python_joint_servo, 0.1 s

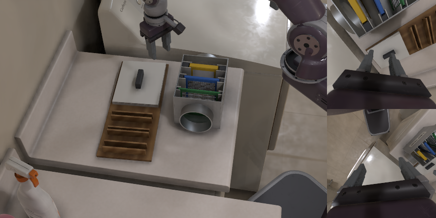R joints -42 5 16 119 0 40 42, 287 16 324, 0 0 -100, 0 100 0, 94. L joints 21 41 23 80 1 37 -20, 481 347 177, -1 -2 -100, -3 100 -2, 46. Torso joints 932. Base. Camera -406 953 1174, 53 -36 -77, -61 -79 -5
right.servo_j([-0.735, 0.091, 0.272, 2.085, -0.001, 0.694, 0.736])
right.gripper.move(0.094)
left.servo_j([0.364, 0.714, 0.396, 1.399, 0.020, 0.642, -0.352])
left.gripper.move(0.046)
torso.move(0.932)
base.move(0.000, 0.000, 0.000)

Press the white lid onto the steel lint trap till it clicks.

right.servo_j([-0.735, 0.091, 0.272, 2.085, -0.001, 0.695, 0.736])
left.servo_j([0.384, 0.793, 0.351, 1.297, 0.017, 0.702, -0.521])
